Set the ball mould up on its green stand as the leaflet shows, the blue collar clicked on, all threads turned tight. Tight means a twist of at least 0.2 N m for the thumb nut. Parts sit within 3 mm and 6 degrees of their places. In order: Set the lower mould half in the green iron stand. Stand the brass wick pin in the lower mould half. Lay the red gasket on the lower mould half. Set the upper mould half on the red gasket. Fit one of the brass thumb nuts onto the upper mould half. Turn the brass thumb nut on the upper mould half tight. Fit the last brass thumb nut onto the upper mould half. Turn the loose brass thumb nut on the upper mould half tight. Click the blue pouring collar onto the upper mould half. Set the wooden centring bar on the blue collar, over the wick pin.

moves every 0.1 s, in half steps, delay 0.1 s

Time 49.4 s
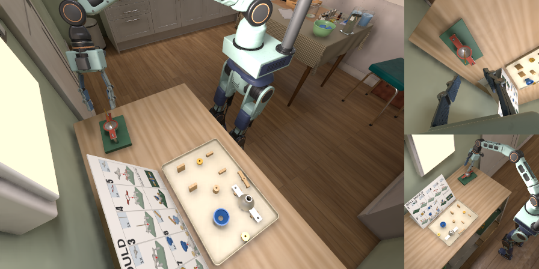C553 R412621375505591458599500512068e479542454

R554444420500512500500
R559456417500512500500
R564468418500512500468
R571474418498512499500
R574478421498512499500
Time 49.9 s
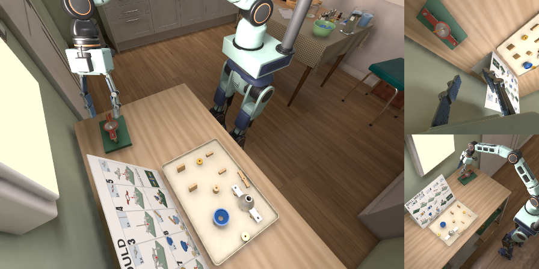C553 R428609353500591458600501500060e488530444

R574488424500510500500
R580494423500510500500
R587500427500512500500
R588502432500512500500
R588508438500512500500
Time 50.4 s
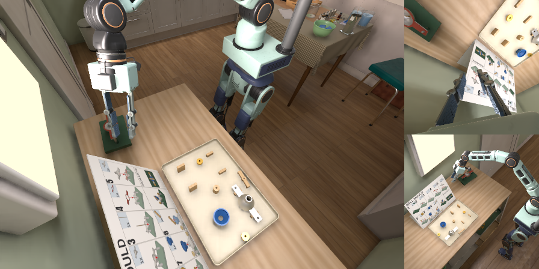C553 R449607333495591458599500489036e499523433

R591514441500512500500
R595518446500512500500
R596522450501512498500
R595526455501512498500
R597530459500512500500
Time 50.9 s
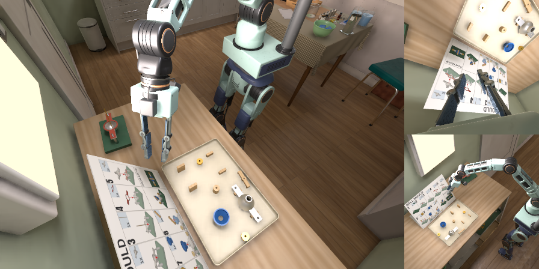C553 R474611317491591459597500478036e513519422

R599532463499512502500
R599536468500512500500
R598538473500512500500
R600542477500512500500
R599544481500512500500
